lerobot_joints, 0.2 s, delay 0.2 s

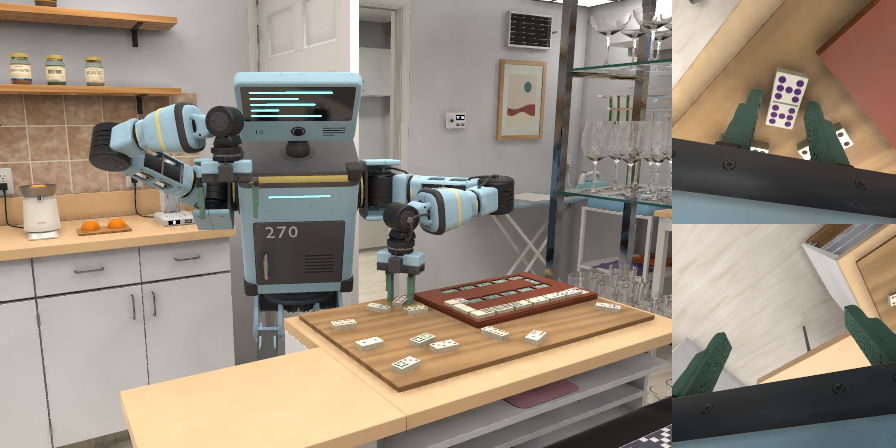R joints 148 42 -92 114 -60 98 -107, 396 -173 263, 0 0 -100, 0 100 0, 110. L joints 118 60 -99 134 86 -84 41, 363 243 29, 0 1 -100, 55 83 1, 42. Torso joints 416. Base. Camera 1668 -57 470, -98 10 -18, 11 99 -1
{"right_j1.pos": 148.5, "right_j2.pos": 42.4, "right_j3.pos": -92.1, "right_j4.pos": 114.0, "right_j5.pos": -59.6, "right_j6.pos": 98.2, "right_j7.pos": -106.6, "right_grip.pos": 100, "left_j1.pos": 118.0, "left_j2.pos": 60.3, "left_j3.pos": -99.5, "left_j4.pos": 134.4, "left_j5.pos": 85.5, "left_j6.pos": -84.4, "left_j7.pos": 40.5, "left_grip.pos": 38, "t1.pos": 416.2, "forward.pos": 0.0, "left.pos": 0.0, "turn_left.pos": 0.0}

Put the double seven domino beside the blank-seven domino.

{"right_j1.pos": 148.5, "right_j2.pos": 42.4, "right_j3.pos": -92.1, "right_j4.pos": 114.0, "right_j5.pos": -59.6, "right_j6.pos": 98.2, "right_j7.pos": -106.6, "right_grip.pos": 100, "left_j1.pos": 117.9, "left_j2.pos": 60.7, "left_j3.pos": -99.4, "left_j4.pos": 134.7, "left_j5.pos": 85.1, "left_j6.pos": -84.0, "left_j7.pos": 40.5, "left_grip.pos": 14, "t1.pos": 416.2, "forward.pos": -0.1, "left.pos": 0.2, "turn_left.pos": 0.0}
